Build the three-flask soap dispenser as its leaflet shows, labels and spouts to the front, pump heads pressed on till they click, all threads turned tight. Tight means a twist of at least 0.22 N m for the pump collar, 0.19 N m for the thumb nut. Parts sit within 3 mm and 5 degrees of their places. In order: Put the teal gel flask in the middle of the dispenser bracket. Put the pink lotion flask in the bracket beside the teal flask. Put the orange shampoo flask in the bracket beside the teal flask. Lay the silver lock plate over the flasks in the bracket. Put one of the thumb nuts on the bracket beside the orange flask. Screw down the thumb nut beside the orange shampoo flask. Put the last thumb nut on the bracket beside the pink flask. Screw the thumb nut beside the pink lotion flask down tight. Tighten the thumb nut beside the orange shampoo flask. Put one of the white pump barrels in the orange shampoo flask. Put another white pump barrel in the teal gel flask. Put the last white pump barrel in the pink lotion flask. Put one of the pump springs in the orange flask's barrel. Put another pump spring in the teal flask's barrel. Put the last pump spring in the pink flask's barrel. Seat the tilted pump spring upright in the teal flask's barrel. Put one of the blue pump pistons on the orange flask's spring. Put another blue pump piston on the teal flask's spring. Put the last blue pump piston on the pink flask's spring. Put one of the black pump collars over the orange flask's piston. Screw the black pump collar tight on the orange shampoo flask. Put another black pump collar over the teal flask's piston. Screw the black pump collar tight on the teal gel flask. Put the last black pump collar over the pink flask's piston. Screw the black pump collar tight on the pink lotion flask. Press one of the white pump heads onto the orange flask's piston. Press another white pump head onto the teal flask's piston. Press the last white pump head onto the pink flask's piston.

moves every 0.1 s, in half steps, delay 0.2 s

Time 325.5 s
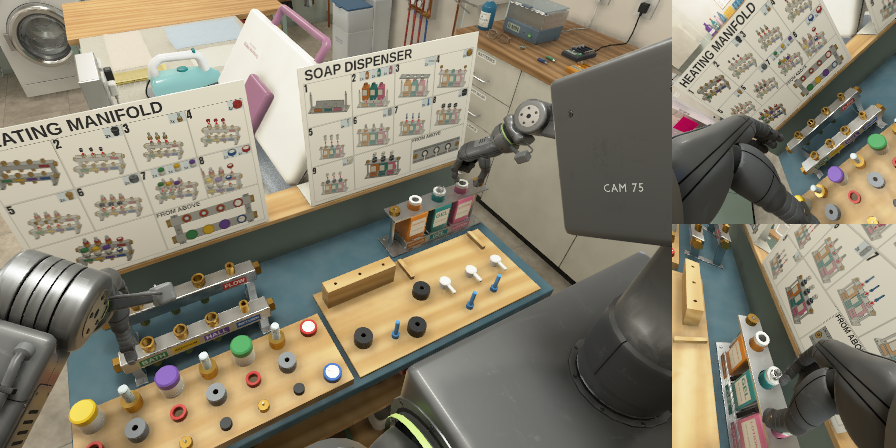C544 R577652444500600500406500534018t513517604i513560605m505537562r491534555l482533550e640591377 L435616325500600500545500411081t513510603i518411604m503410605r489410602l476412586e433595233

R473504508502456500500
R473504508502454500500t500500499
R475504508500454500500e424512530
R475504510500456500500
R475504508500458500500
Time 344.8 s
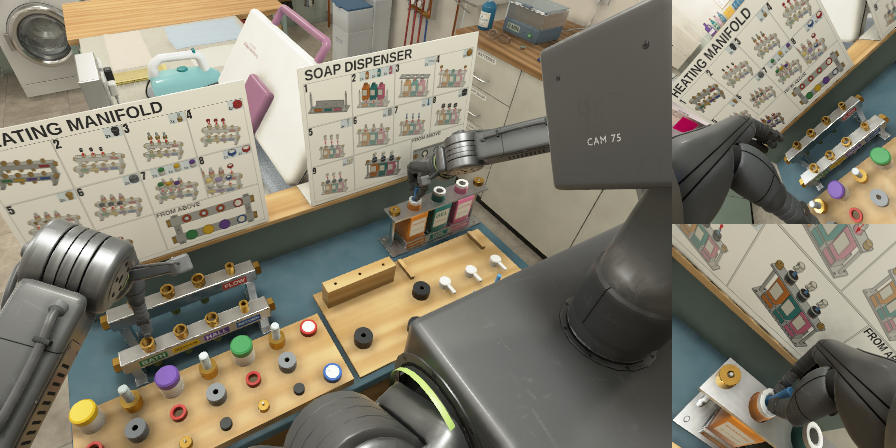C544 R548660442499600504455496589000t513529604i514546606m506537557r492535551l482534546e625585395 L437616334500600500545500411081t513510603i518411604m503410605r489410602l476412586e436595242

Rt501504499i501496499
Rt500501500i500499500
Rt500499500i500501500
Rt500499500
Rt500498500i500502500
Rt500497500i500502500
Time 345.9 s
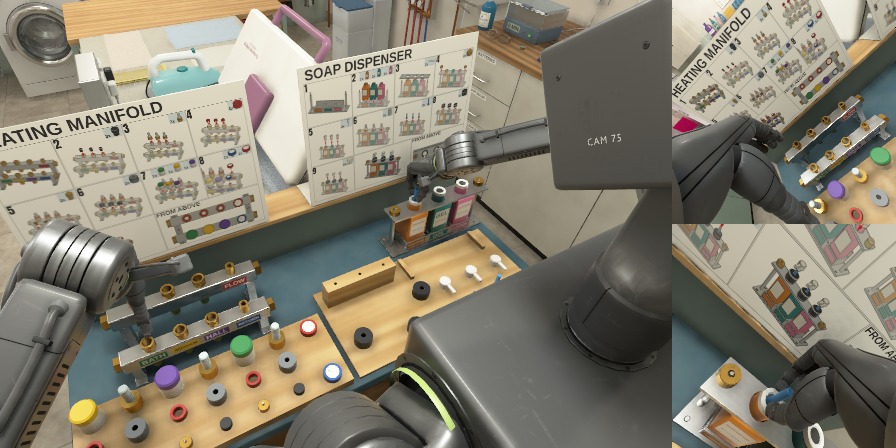C544 R548660442499600504455496589011t513522604i513553606m506537558r492535552l482534547e625585395 L437616334500600500545500411081t513510603i518411604m503410605r489410602l476412586e436595242

Rm499500503r500500502l500500501
R502496498l500500501
R502474498
R505452495l500500501
R514438475l501499501
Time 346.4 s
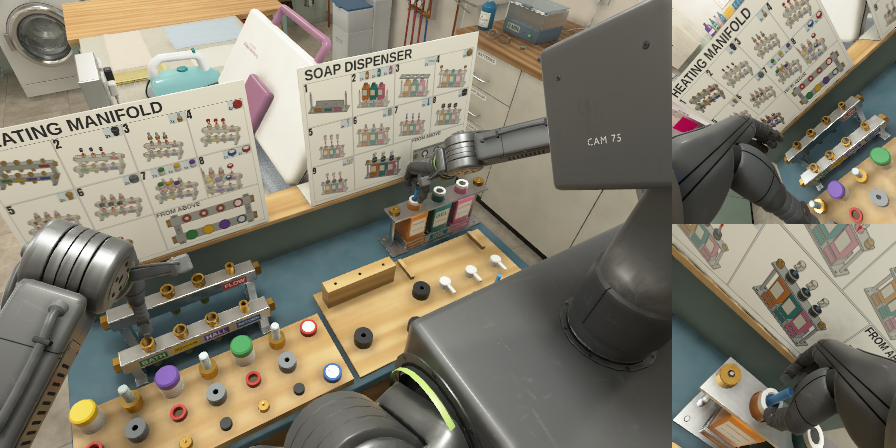C544 R549659442499600504455496589017t512519604i513560605m505537562r492534555l482534549e625585395 L437616334500600500545500411081t513510603i518411604m503410605r489410602l476412586e436595242

R525446454498500500500
R539482427e551492476
R549524411496498499500
R553554400e556538473
R553566398e558550471
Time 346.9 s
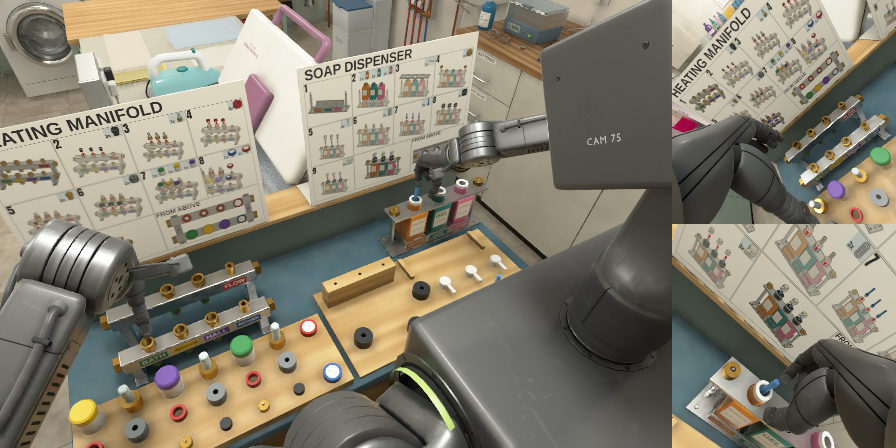C544 R553651433498600504455496589017t512519604i513560605m505537562r492534556l482533550e632581392 L437616334500600500545500411081t513510603i518411604m503410605r489410602l476412586e436595242

R555566398
R555566398496500499500
R555564398
R553564398
R551564399e538548462
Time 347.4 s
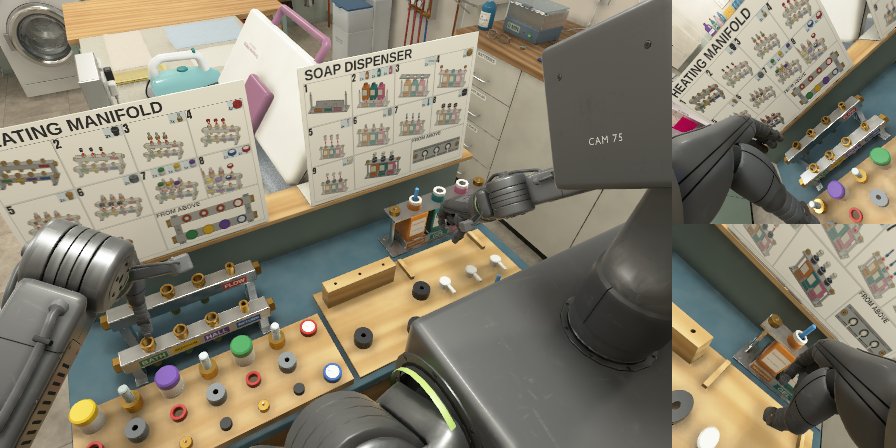C544 R565665411499600502455498589017t512519604i513560605m505537562r492534556l482533550e645591385 L437616334500600500545500411081t513510603i518411604m503410605r489410602l476412586e436595242

R550560405e538542462
R542550420498500500500e531530469
R533536442
R519522465498500498500
hold
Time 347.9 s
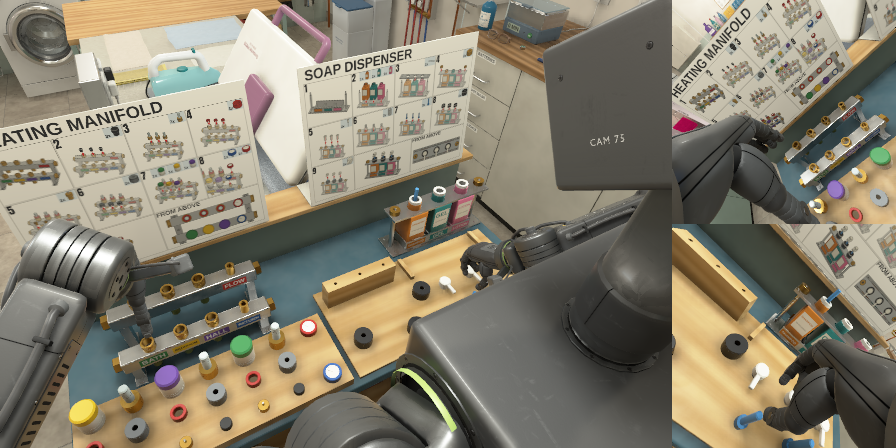C544 R576678390499600501455499589017t512519604i513560605m505537562r492534556l482533550e654600376 L437616334500600500545500411081t513510603i518411604m503410605r489410602l476412586e436595242

hold
hold
hold
R502512500t500503500i500499500
R502526500t500505500i500496500
R500536500t500505500
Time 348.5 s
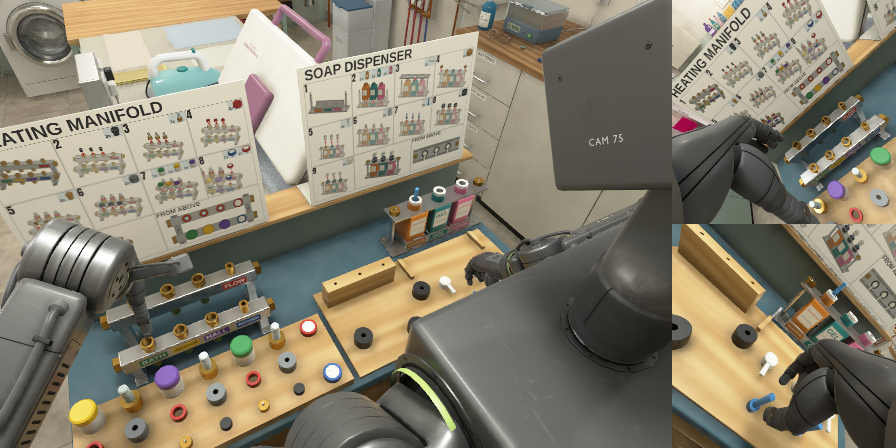C544 R576680388500600500455500589017t512519604i513560605m505537562r492534556l482533550e654601376 L437616334500600500545500411081t513510603i518411604m503410605r489410602l476412586e436595242

R500538500t500504500i500496500
R500528500t500504500i500496500e492518503
R502518498t500504500i500496500e498516498
R502508498t500504500i500496500
Rt500504500i500496500
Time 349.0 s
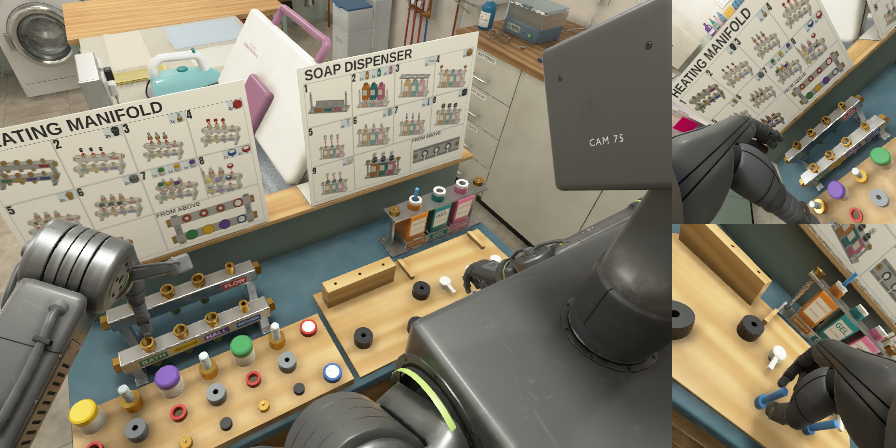C544 R576686389500600500455500589009t513525604i513556605m505537562r492534556l482533550e652604378 L437616334500600500545500411081t513510603i518411604m503410605r489410602l476412586e436595242

Rt500504500i500496500
Rt500504500i500496500
Rt500501500i500497500
R502496498t500504499i500496499m500500499r500500499
R502476502t500505498m500500497r500500497l500500498
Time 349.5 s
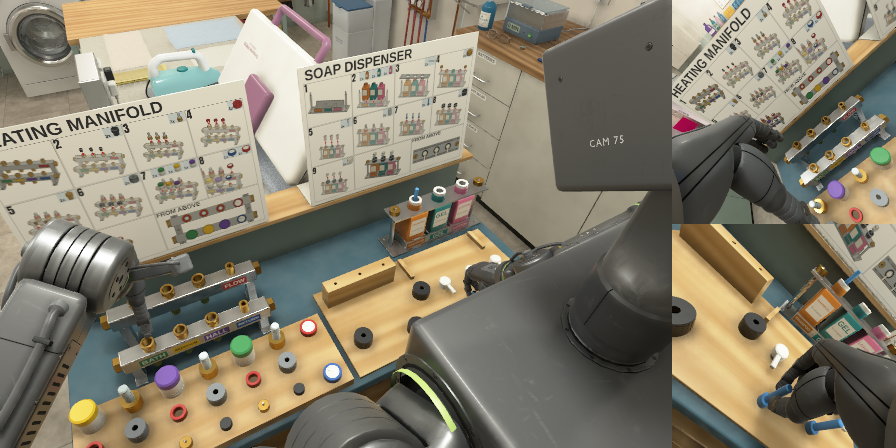C544 R576687388500600500455500589001t513530605i513550605m505537562r492534556l482533550e652605377 L437616334500600500545500411081t513510603i518411604m503410605r489410602l476412586e436595242

R500454510t500507498i501495498
R494436537t500506498m500500497l500500498
R488430567m500500497r500500498l500500498
R484432592
R480436604t501505499r500501498l500501499
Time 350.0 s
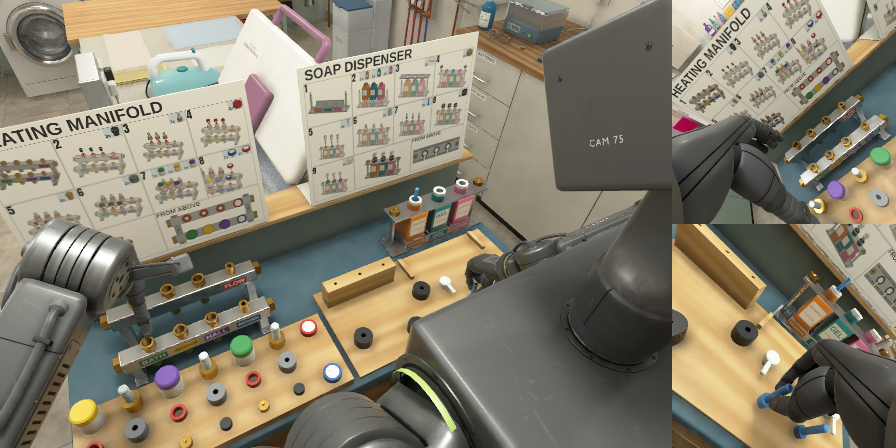C544 R576681391500600500455500589000t513531604i513549605m505537559r492534553l482533548e654602376 L437616334500600500545500411081t513510603i518411604m503410605r489410602l476412586e436595242

R479440609500500502500
R479440611e479476524
R481440610e472470529
R481440608e467472532
R483440608
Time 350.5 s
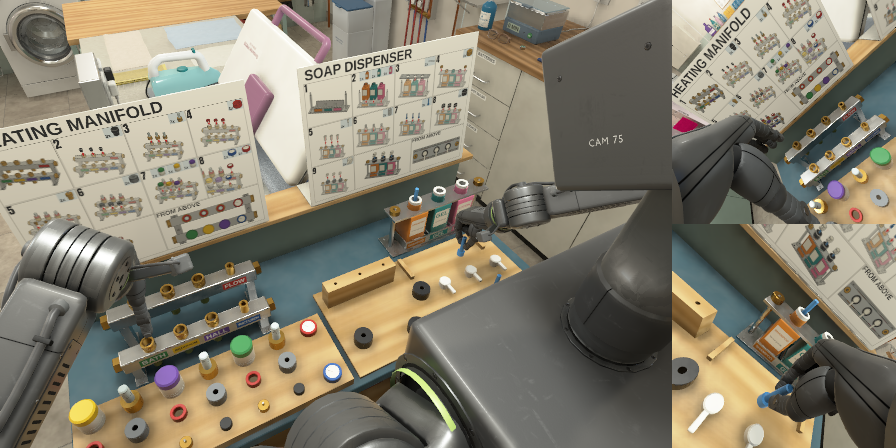C544 R571666416500600500455500589000t513531605i513549605m505537557r492534551l482534546e651595379 L437616334500600500545500411081t513510603i518411604m503410605r489410602l476412586e436595242

R481442608
R480442606
R482448602
R487470581
R491494556
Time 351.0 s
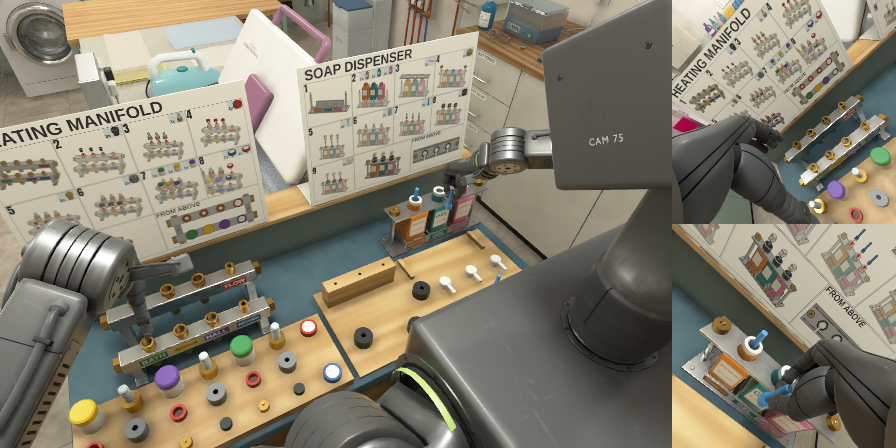C544 R567654440500600499455500589000t513531605i513549605m505537557r492535551l482534546e642590387 L437616334500600500545500411081t513510603i518411604m503410605r489410602l476412586e436595242

R496506529
hold
hold
hold
hold
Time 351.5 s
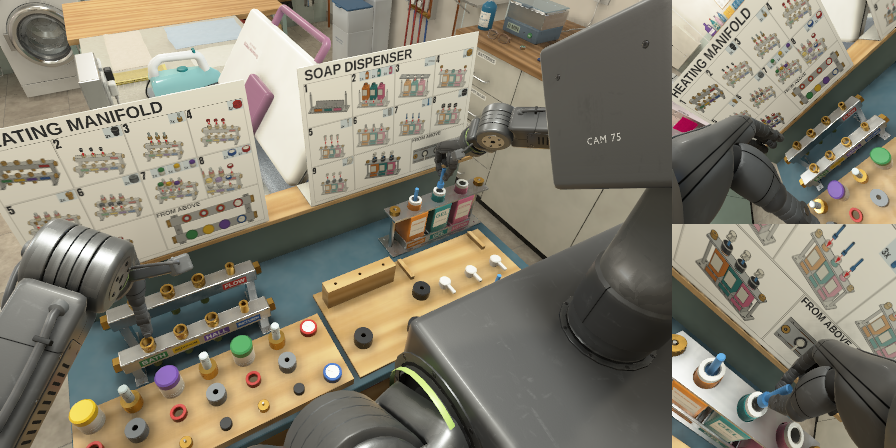C544 R565652450500600500455500589000t513531605i513549605m505537557r492535551l482534546e638590389 L437616334500600500545500411081t513510603i518411604m503410605r489410602l476412586e436595242

R499504496
R499510496502500498500
R501514496
R501514496
R501516496
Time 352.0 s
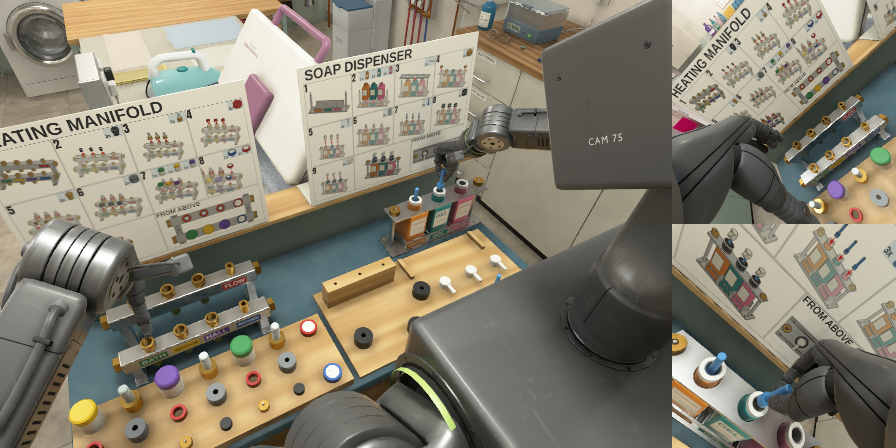C544 R565653450500600500455500589000t513531605i513549605m505537557r492535551l482534546e638591389 L437616334500600500545500411081t513510603i518411604m503410605r489410602l476412586e436595242

R502520498
R502522498
R502522498
R502516498
R502510498
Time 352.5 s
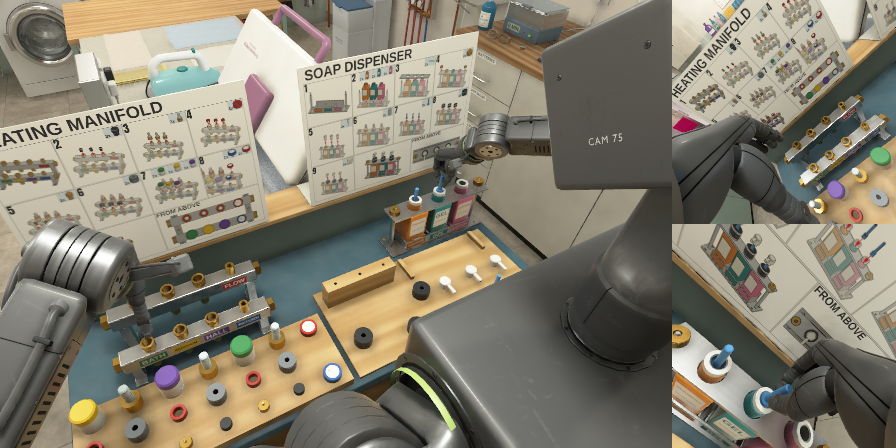C544 R565657450501600501455500589000t513531605i513549605m505537557r492535551l482534546e637592390 L437616334500600500545500411081t513510603i518411604m503410605r489410602l476412586e436595242

hold
hold
hold
Rt500504499i500496499
Rt500501500i500499500
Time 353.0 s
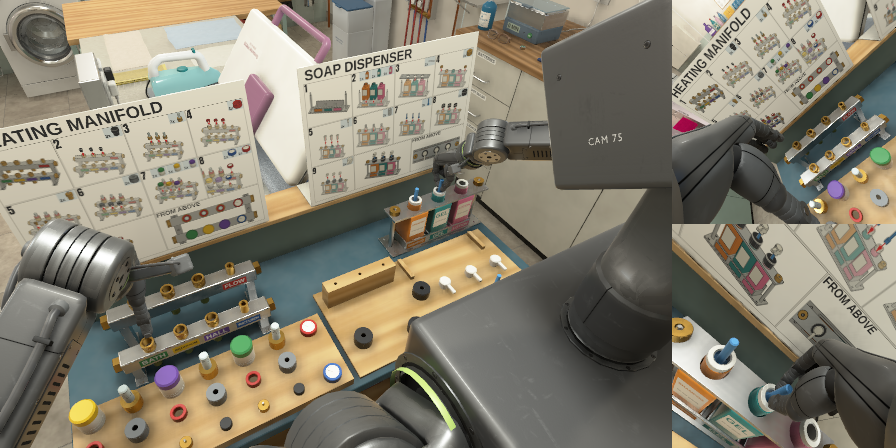C544 R565660449501600501455500589000t513531605i513549605m505537557r492535551l482534546e637593390 L437616334500600500545500411081t513510603i518411604m503410605r489410602l476412586e436595242

Rt500499500i500501500
Rt500499500i500501500
Rt500498500i500502500
Rt500498500i500503500
Rt500493500i500506500m500500501r500500501l500500501
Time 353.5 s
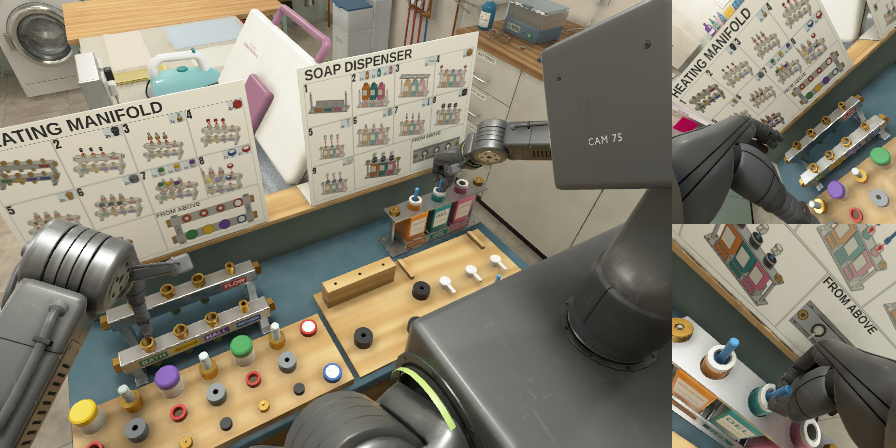C544 R565660449501600501455500589002t513530605i513551605m505537557r492535551l482534546e637593390 L437616334500600500545500411081t513510603i518411604m503410605r489410602l476412586e436595242

Rt500490500i499509500m500500502r500500502
Ri499506500l500500501
Rm500500502r500500502l500500501
Ri500501500m500500502l500500501
Rr500500502l500500501
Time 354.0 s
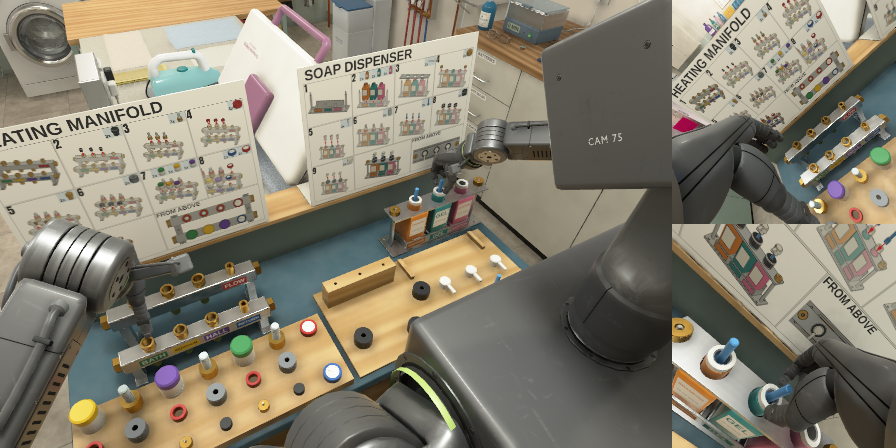C544 R565660450501600501455500589015t513520605i513559605m505537559r492534553l482534547e637593390 L437616334500600500545500411081t513510603i518411604m503410605r489410602l476412586e436595242

R502494500m500500502l500500501
R502476500l500500501e500486502
R503454495r500499501e507478495
R511438478m500500501l501499501e522474486
R524442458
R536480434498500500500
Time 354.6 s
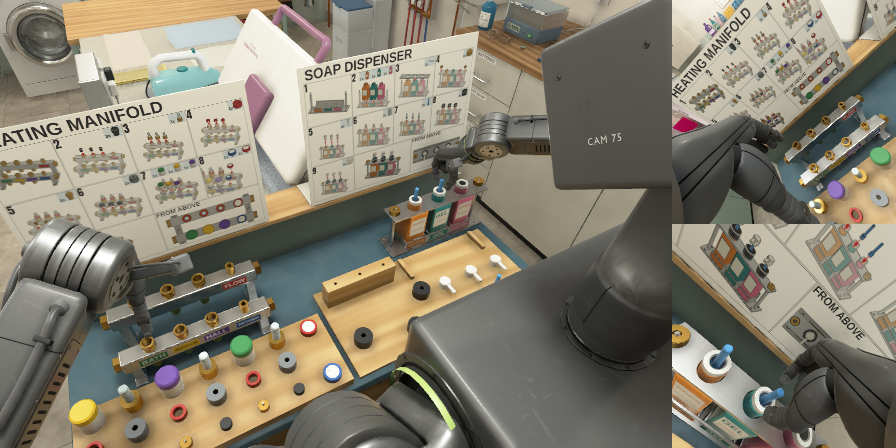C544 R566654449501600501455499589017t513519605i513560605m505537562r492534555l482534549e639590389 L437616334500600500545500411081t513510603i518411604m503410605r489410602l476412586e436595242

R548524418
R552554407
R554564404
R554566404
R554566404
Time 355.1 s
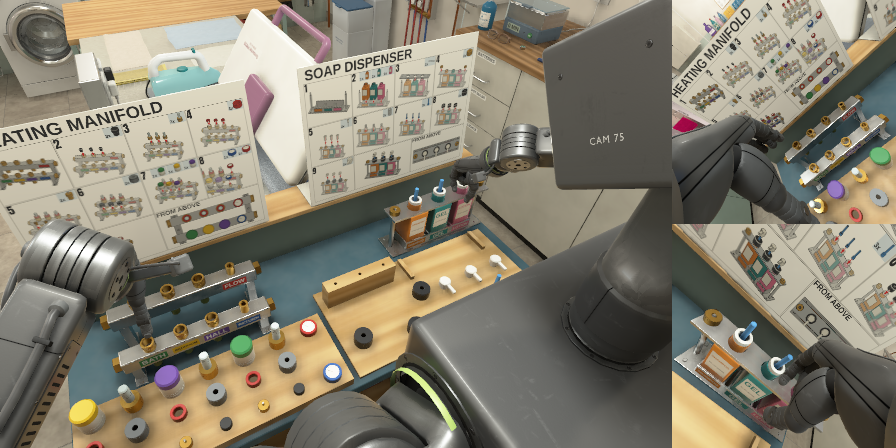C544 R574656434501600501455500589017t513519605i513560605m505537562r492533556l482533550e649591382 L437616334500600500545500411081t513510603i518411604m503410605r489410602l476412586e436595242

R553566402
R553566402
R552564407
R549560411
R541550427
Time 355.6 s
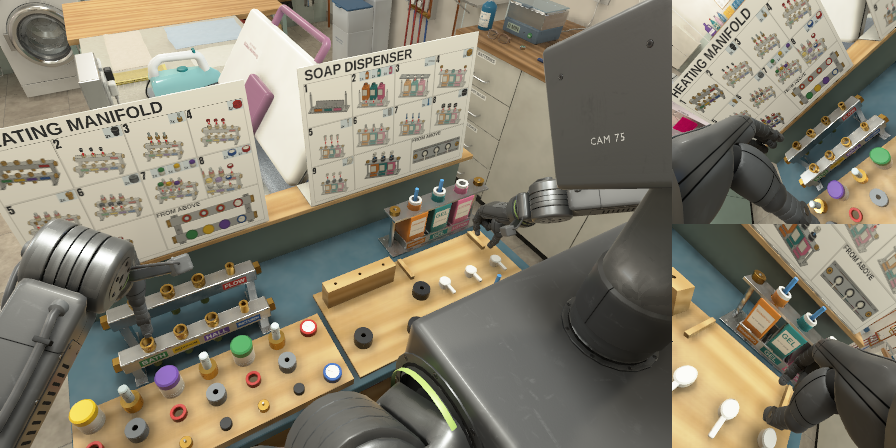C544 R586670413501600501455500589017t513519605i513560605m505537562r492533556l482533550e660595369 L437616334500600500545500411081t513510603i518411604m503410605r489410602l476412586e436595242

R530536445
R517520469
R508508485
hold
hold
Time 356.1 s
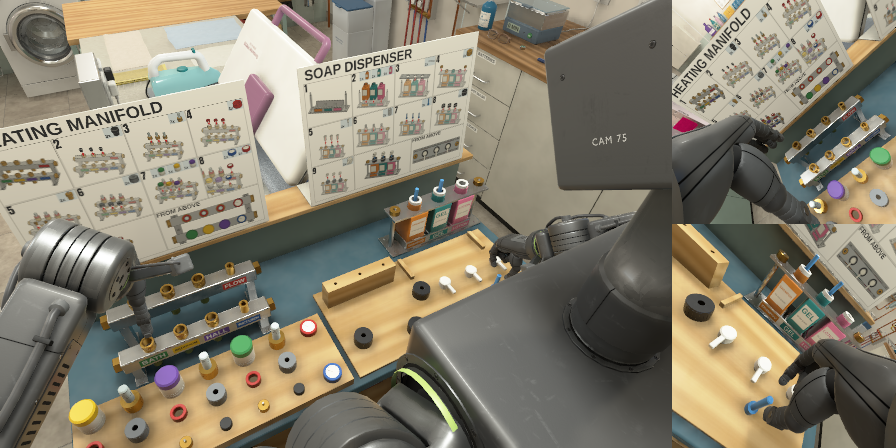C544 R593679400500600500455500589017t513519605i513560605m505537562r492533556l482533550e665596362 L437616334500600500545500411081t513510603i518411604m503410605r489410602l476412586e436595242

R502500498500500502500
hold
hold
R500500500500500500500
hold
R500500498t500504500i500497500
